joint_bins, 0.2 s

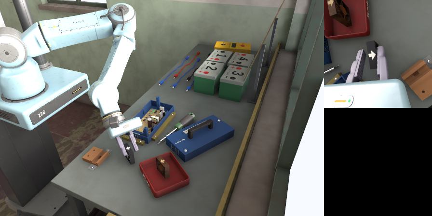R joints 128 -82 118 130 142 48 87, 544 -52 43, 60 -39 -70, -55 -84 0, 26. Torso joints 581. Camera 916 -495 582, -39 73 -56, 89 45 -4

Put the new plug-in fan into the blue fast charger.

128 128 128 127 128 127 129 4 128
